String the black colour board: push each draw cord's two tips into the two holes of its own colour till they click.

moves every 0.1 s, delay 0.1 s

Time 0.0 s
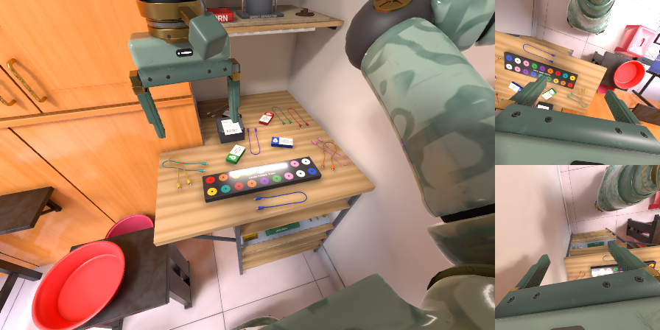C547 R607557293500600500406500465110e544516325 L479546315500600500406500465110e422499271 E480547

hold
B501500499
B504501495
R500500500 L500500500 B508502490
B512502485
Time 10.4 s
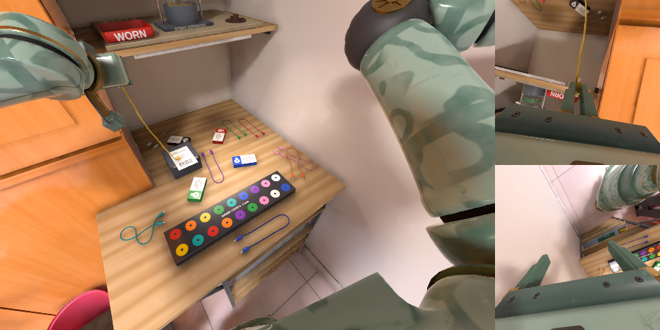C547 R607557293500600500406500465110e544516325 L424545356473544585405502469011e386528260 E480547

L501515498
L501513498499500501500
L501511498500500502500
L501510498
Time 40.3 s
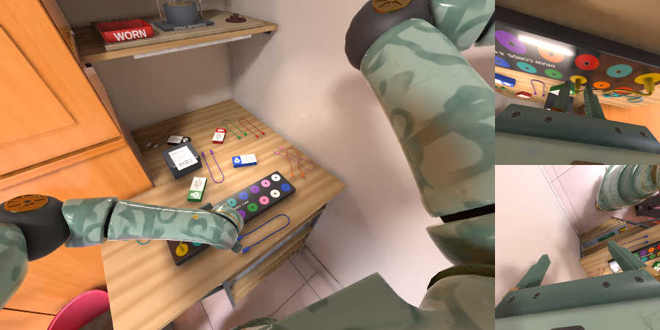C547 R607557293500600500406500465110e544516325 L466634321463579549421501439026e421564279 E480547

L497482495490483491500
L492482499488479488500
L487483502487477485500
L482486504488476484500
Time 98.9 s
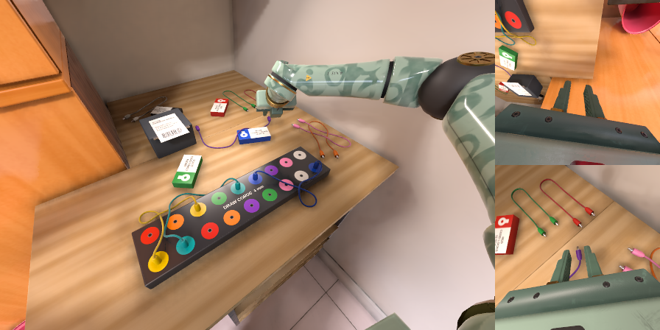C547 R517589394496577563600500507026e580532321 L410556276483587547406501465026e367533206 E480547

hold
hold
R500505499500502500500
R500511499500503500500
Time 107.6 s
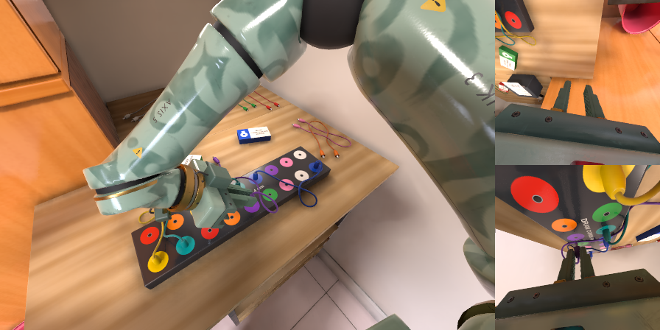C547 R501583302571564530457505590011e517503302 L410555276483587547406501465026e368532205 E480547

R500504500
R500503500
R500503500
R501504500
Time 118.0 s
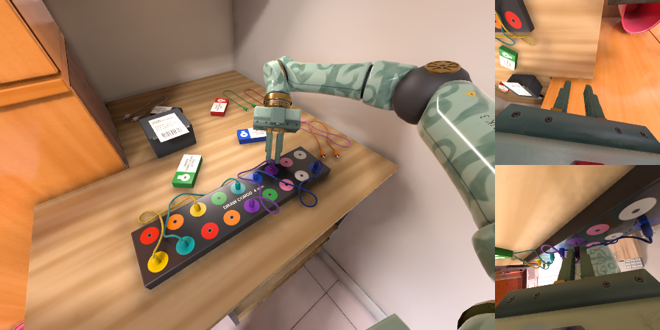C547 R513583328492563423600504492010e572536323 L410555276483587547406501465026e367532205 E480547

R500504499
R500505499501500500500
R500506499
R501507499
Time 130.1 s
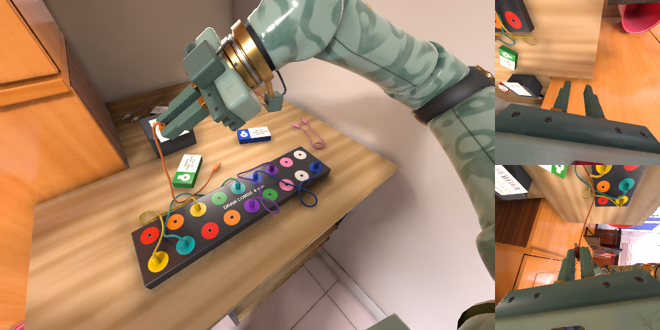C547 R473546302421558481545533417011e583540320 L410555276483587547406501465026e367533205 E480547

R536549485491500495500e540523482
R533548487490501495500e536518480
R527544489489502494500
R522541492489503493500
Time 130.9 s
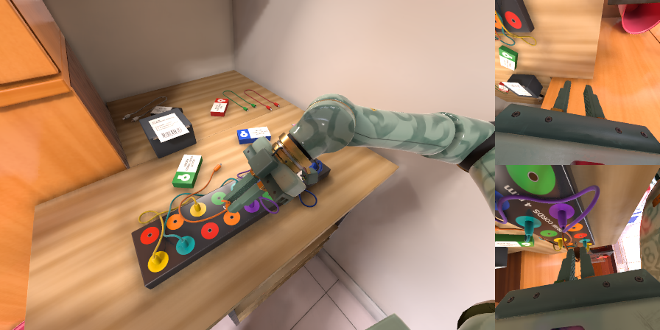C547 R491579295429563468543503410011e602554309 L410555276483587547406501465026e367533205 E480547

R500509500
hold
hold
hold
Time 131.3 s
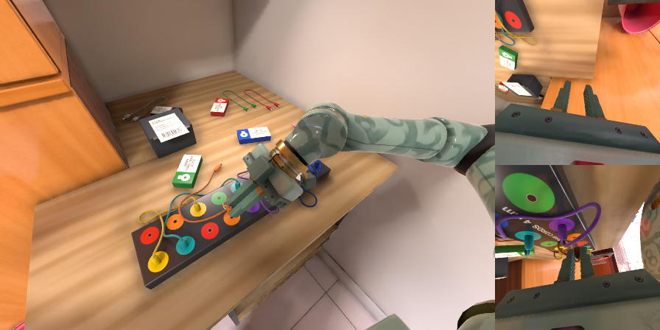C547 R491582295430564467543501410011e601554310 L410555276483587547406501465026e367533206 E480547

hold
hold
hold
hold
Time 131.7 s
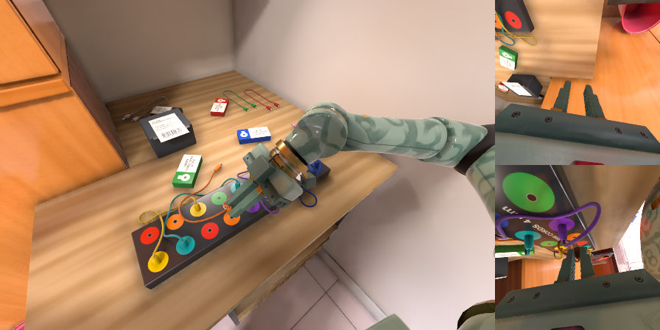C547 R491582295430564467543501410011e601554310 L410555276483587547406501465026e367533206 E480547

hold
hold
hold
hold
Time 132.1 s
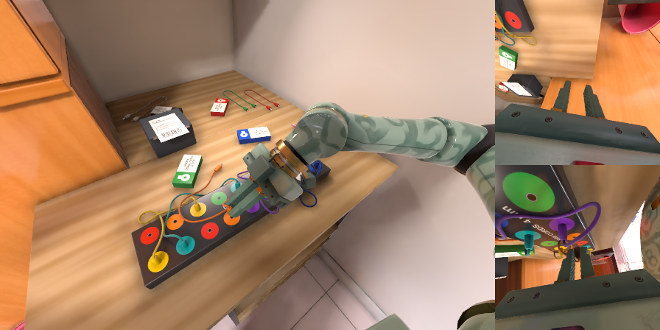C547 R491582295430564467543501410011e601554309 L410555276483587547406501465026e367533206 E480547

hold
hold
hold
hold
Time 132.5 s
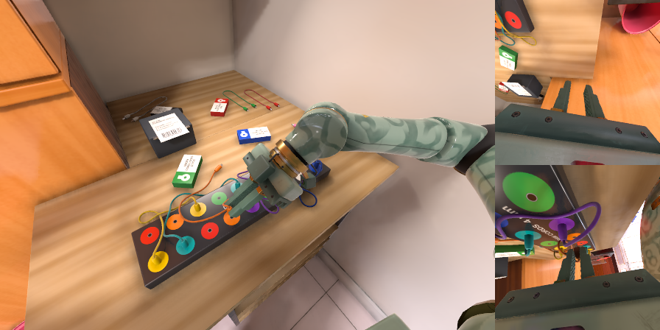C547 R491582295430564467543501410011e601554309 L410555276483587547406501465026e367533206 E480547

hold
hold
hold
hold
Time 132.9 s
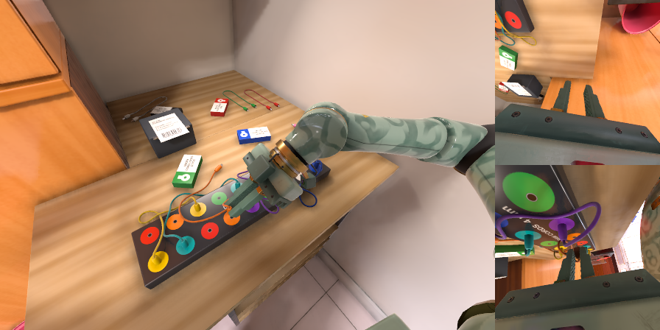C547 R491582295430564467543501410011e601554309 L410555276483587547406501465026e367533206 E480547

hold
hold
hold
hold
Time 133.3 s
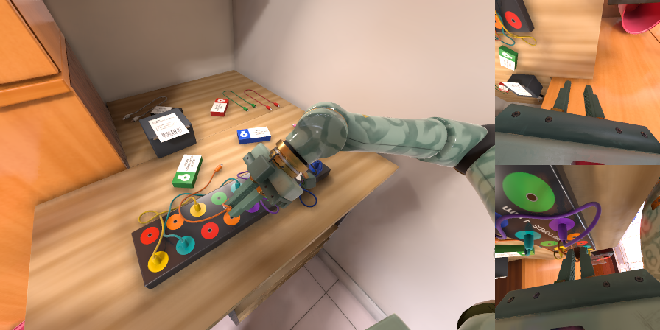C547 R491582295430564467543501410011e601554309 L410555276483587547406501465026e367533206 E480547

hold
hold
hold
hold
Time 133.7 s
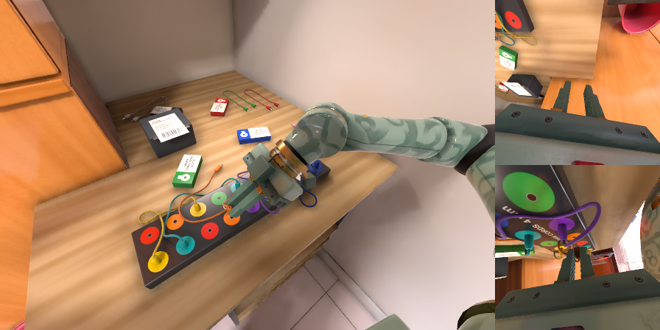C547 R491582295430564467543501410011e601554309 L410555276483587547406501465026e367533206 E480547

hold
hold
hold
hold
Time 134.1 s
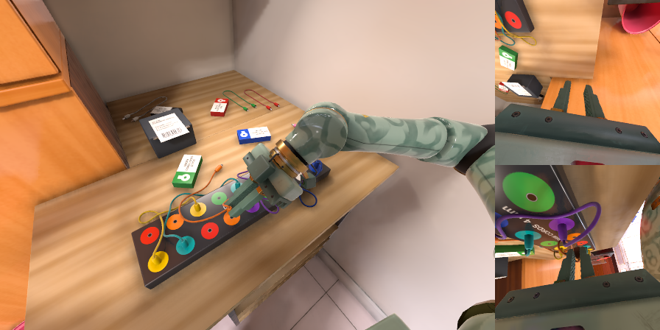C547 R491582295430564467543501410011e601554309 L410555276483587547406501465026e367533206 E480547

hold
hold
hold
hold
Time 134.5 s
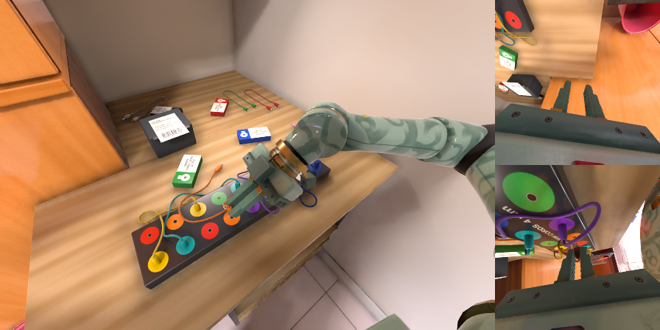C547 R491582295430564467543501410011e601554309 L410555276483587547406501465026e367533206 E480547

hold
hold
hold
hold
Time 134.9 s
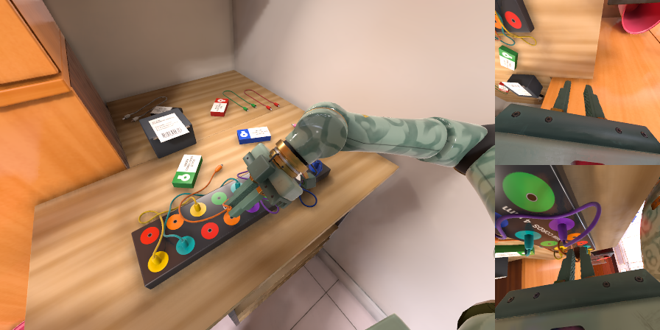C547 R491582295430564467543501410011e601554309 L410555276483587547406501465026e367533206 E480547

hold
hold
hold
hold
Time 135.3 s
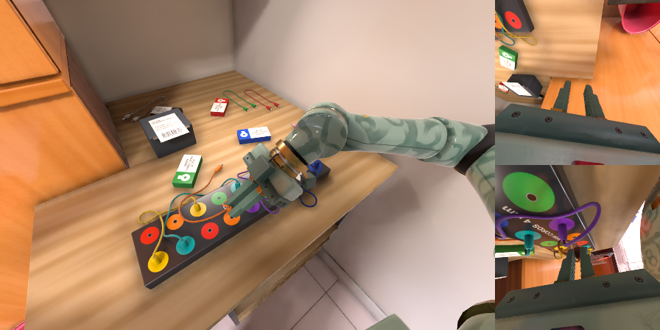C547 R491582295430564467543501410011e601554309 L410555276483587547406501465026e367533206 E480547

hold
hold
hold
hold
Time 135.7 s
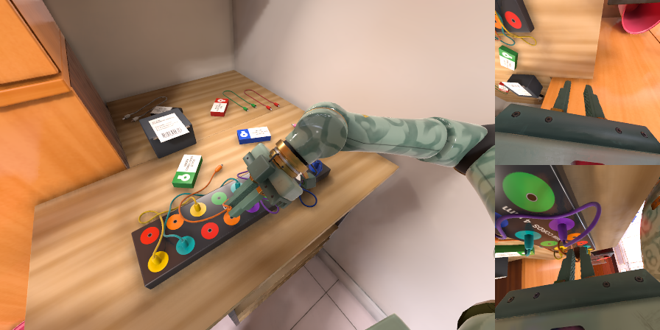C547 R491582295430564467543501410011e601554309 L410555276483587547406501465026e367533206 E480547

hold
hold
hold
hold
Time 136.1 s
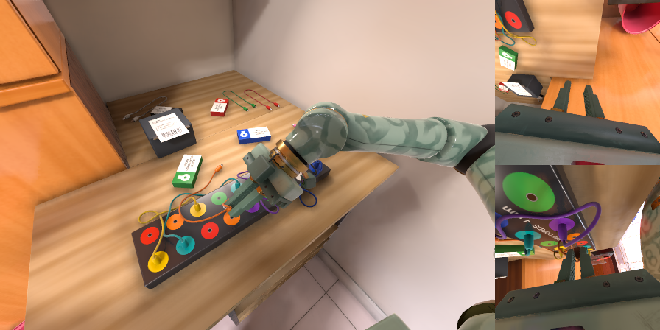C547 R491582295430564467543501410011e601554309 L410555276483587547406501465026e367533206 E480547

hold
hold
hold
hold
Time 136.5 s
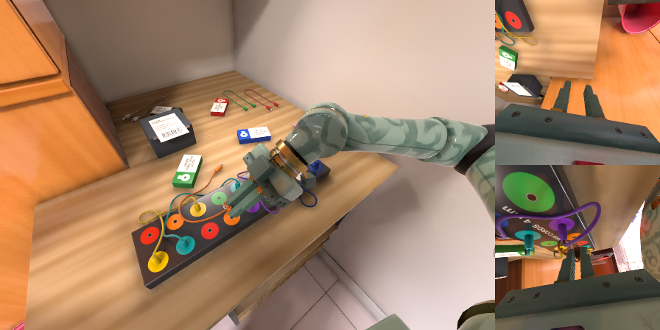C547 R491582295430564467543501410011e601554309 L410555276483587547406501465026e367533206 E480547

hold
hold
hold
hold
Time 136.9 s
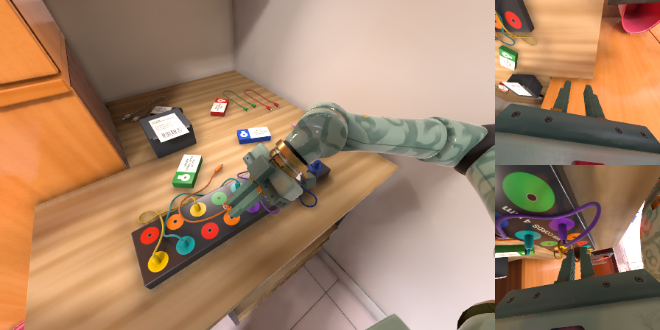C547 R491582295430564467543501410011e601554309 L410555276483587547406501465026e367533206 E480547

hold
hold
hold
hold
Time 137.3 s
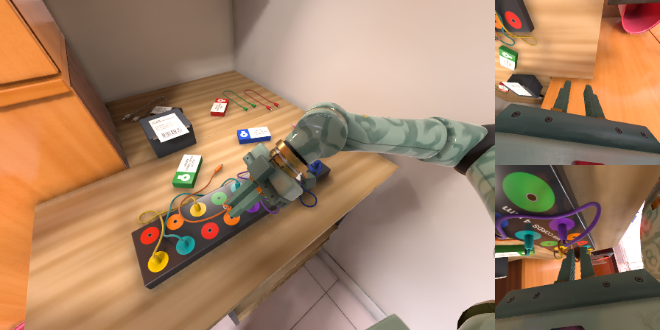C547 R491582295430564467543501410011e601554309 L410555276483587547406501465026e367533206 E480547

hold
hold
hold
hold
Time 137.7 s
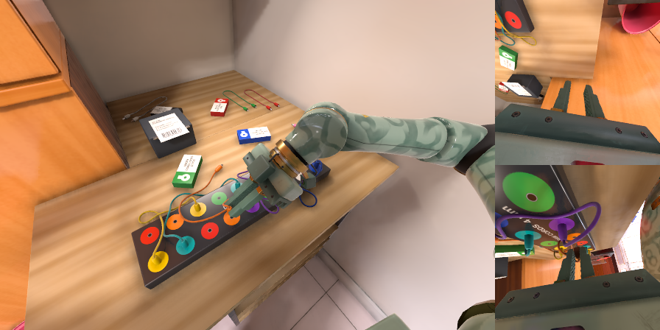C547 R491582295430564467543501410011e601554309 L410555276483587547406501465026e367533206 E480547

hold
hold
hold
hold
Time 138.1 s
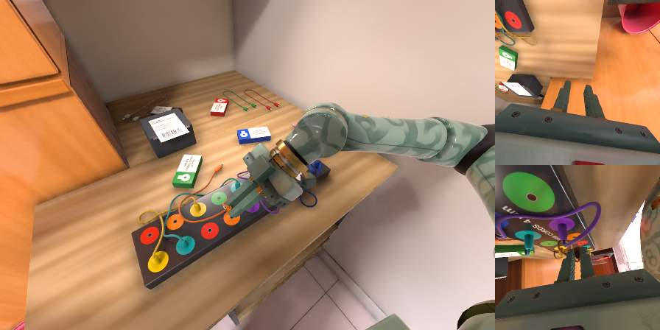C547 R491582295430564467543501410011e601554309 L410555276483587547406501465026e367533206 E480547

hold
hold
hold
hold
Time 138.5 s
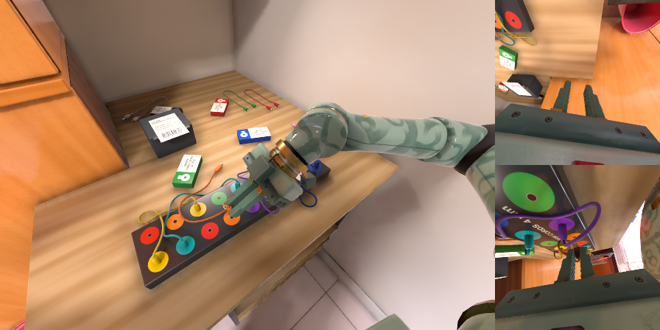C547 R491582295430564467543501410011e601554309 L410555276483587547406501465026e367533206 E480547

hold
hold
hold
hold
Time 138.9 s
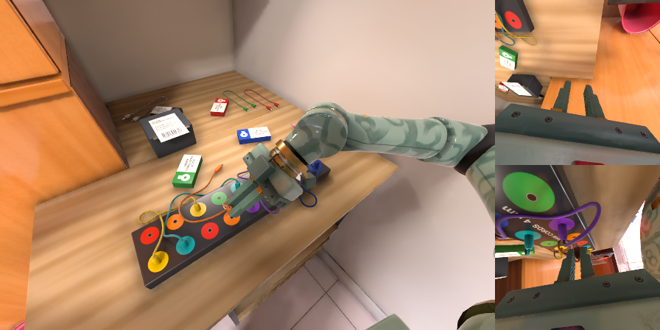C547 R491582295430564467543501410011e601554309 L410555276483587547406501465026e367533206 E480547

hold
hold
hold
R502503500498500500500
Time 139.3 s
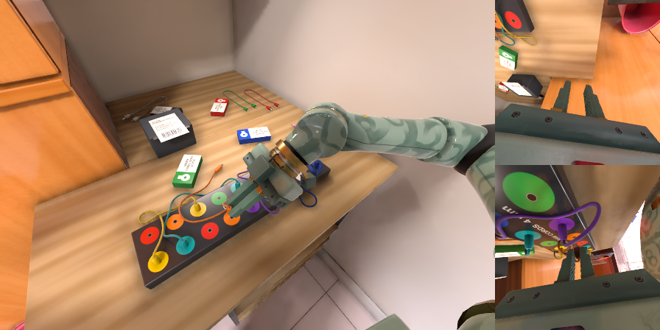C547 R491582295430564467543501410011e601554309 L410555276483587547406501465026e367533206 E480547

R503507501497501501500
R502507501
R501504500499500500500
R500503499
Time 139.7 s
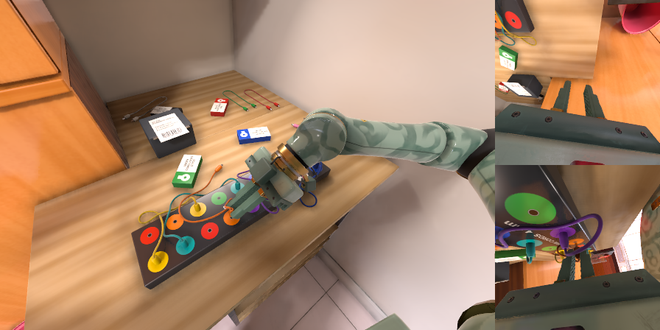C547 R492584296430562466543498410011e602556308 L410555276483587547406501465026e367533205 E480547

R500503499
R500505499500500499500
R500506499
R500507499500500498500
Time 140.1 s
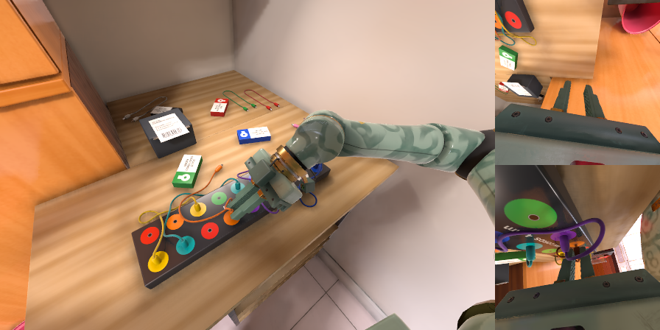C547 R491585296430562465543498410011e602556308 L410555276483587547406501465026e367533206 E480547

R500509499
R500510499
R500511499
hold
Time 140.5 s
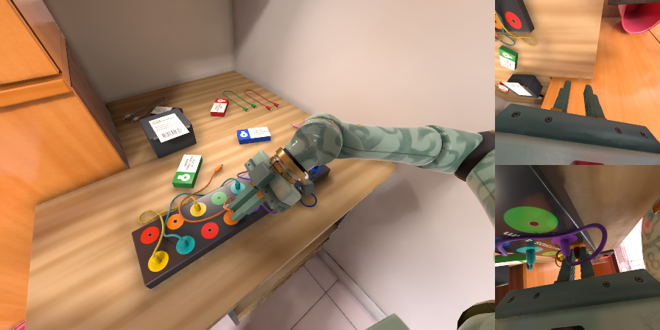C547 R491587296430562466543498410011e602557308 L410556276483587547406501465026e367533206 E480547

hold
R501504499
R501502499500500499500
R501500499
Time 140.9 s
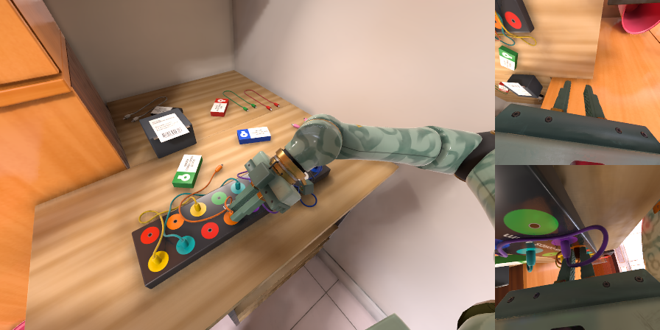C547 R491587296429562466543498410011e602557308 L410556276483587547406501465026e368533206 E480547

R501498499
R501498499500499500500
hold
hold
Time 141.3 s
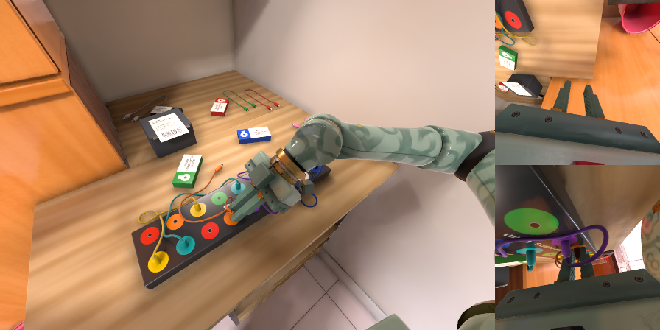C547 R491587295430562465543498410011e602557308 L410555276483587547406501465026e368532205 E480547

hold
hold
R501498499500500500511
hold
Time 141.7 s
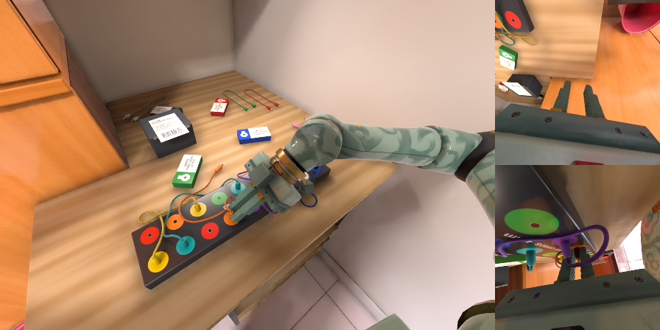C547 R491587296430562465543498410011e602557308 L410555276483587547406501465026e368533205 E480547

hold
hold
R504496502501500499504
R510490505502499497500
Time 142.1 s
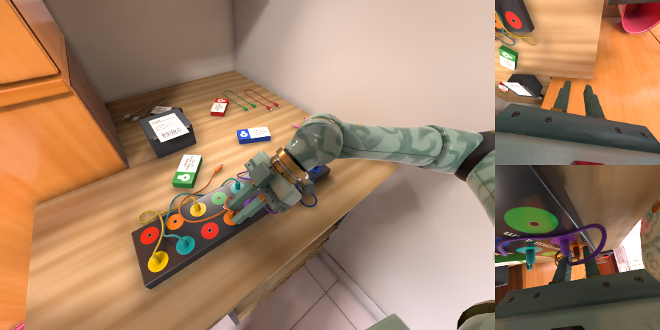C547 R492586296430563466543498410026e602556308 L410555276483587547406501465026e368533205 E480547

R513485508503498493500
R510483509506496488500
R504482511509493483500
R499481513512492479500
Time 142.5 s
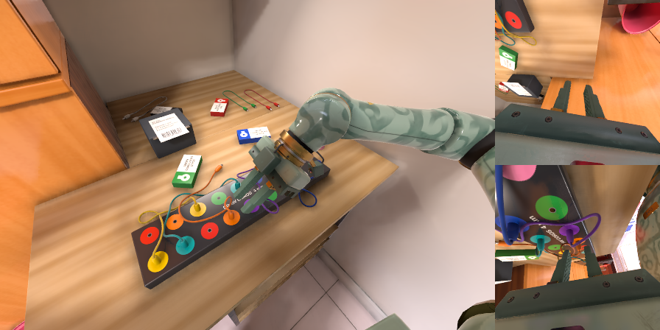C547 R496579300443576468548499412026e599549312 L410555276483587547406501465026e367533206 E480547

R495482516514492477500
R492484519515491476500e449453522
R489488521516491476500e446452516
R488491524518491476500
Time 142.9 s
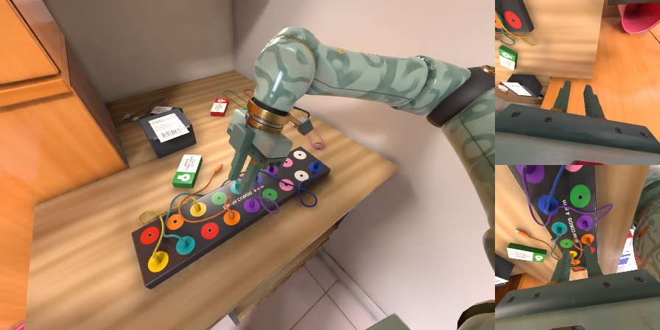C547 R493573308476595481559499419026e578531321 L410555276483587547406500465026e367533206 E480547

R488494524519491478500
R488496525520490478500
R488498524520490479500
R488499524520491480500
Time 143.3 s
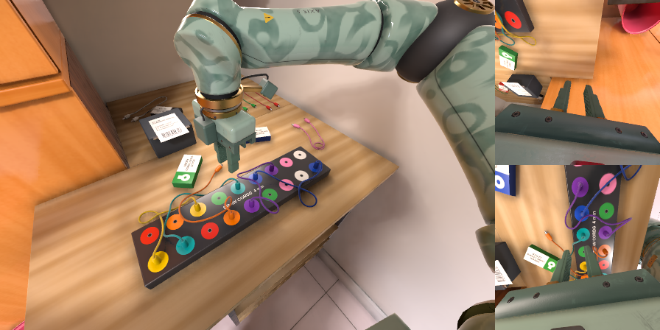C547 R488571318508600506570499428026e556514320 L410555276483587547406500465026e368533206 E480547

R489500524522491480500
R488503524523490481500
R488506522522490482500
R489510521522490483500
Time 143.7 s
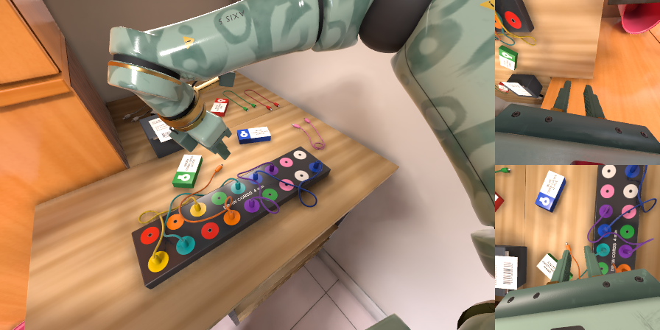C547 R483573328531587539579500438026e536505313 L410555276483587547406501465026e368533206 E480547

R491514517521491485500
R494516511519492488500
R496519506514494491500
R498521503509496494500
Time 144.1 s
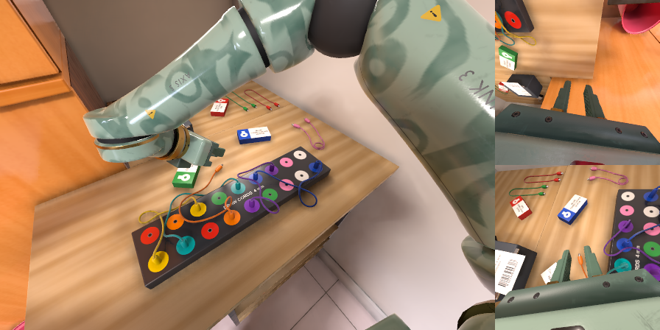C547 R480580333540567563585500447026e521507307 L410555276483587547406501465026e368533206 E480547

R499520501505497497500
R500518500
R500512500
R500506499
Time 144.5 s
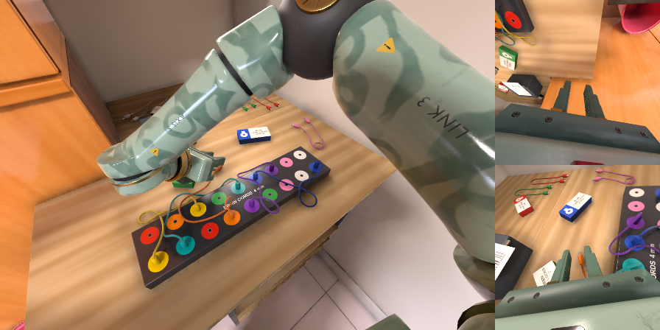C547 R480587334540563567586500449026e517512306 L410555276483587547406501465026e368533206 E480547

R500501499
hold
hold
hold
R500508499500501500500
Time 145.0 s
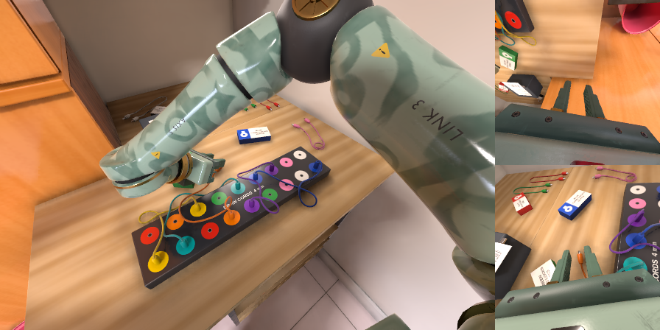C547 R479587333540563567586500449026e517512307 L410555276483587547406501465026e368533205 E480547

R500515498500502500500
R500516498
R500512499
R500508499
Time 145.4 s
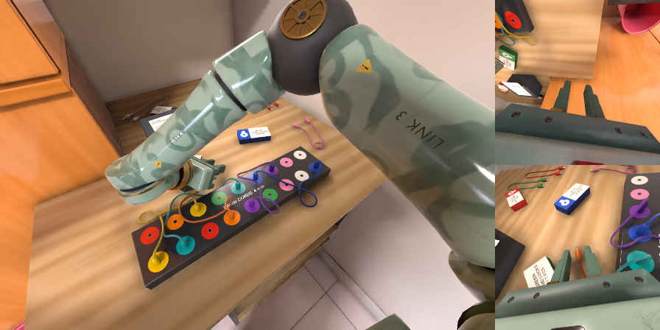C547 R479593333541563566585500447026e515517307 L410555276483587547406501465026e368533205 E480547

R500505500
hold
hold
R501501499500500501474
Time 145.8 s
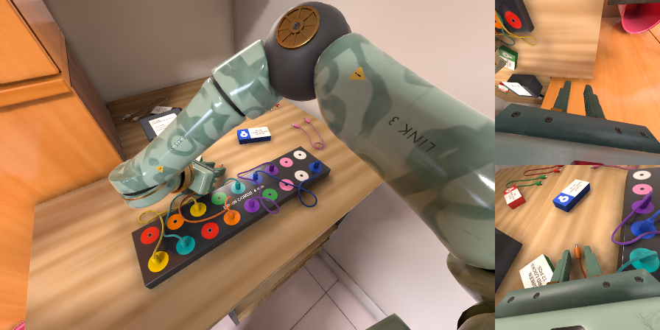C547 R479595333541563566585500448026e515518307 L410555276483587547406501465026e368533206 E480547

hold
hold
hold
hold
hold
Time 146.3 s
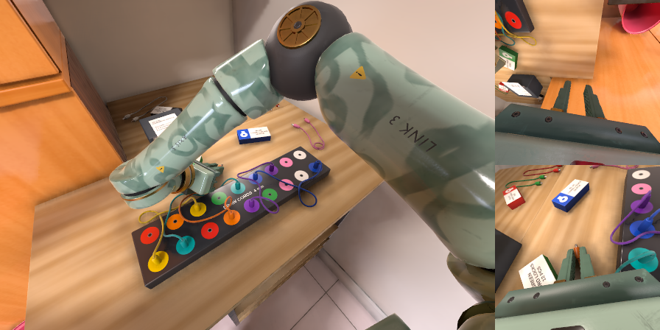C547 R479595333541563566585500447010e515517307 L410555276483587547406501465026e367533206 E480547

R499491498499499499500
R498482496498499498500
R497474493493499495500
R496472491487498492500
